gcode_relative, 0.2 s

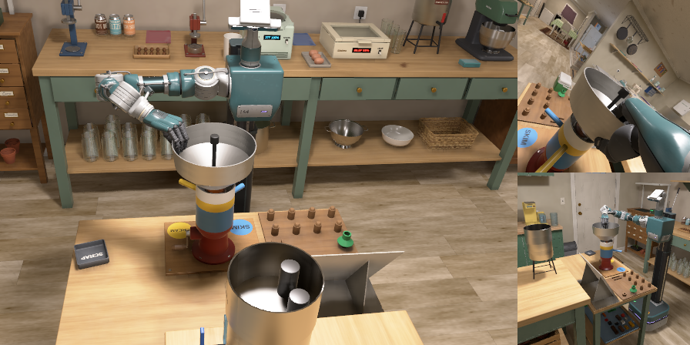R 451 -277 396, 18 34 -92, 40 83 39, 0, tips 16 38 124, 22 52 125, 5 50 123, -12 51 122, -27 61 109. Base. Camera 1783 -324 1209, -81 18 -56, 17 98 8

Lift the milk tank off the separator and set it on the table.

G91 G1 X21.9 Y-25.4 Z0.9 A0.2 B-0.5 C-5.1 S0.1
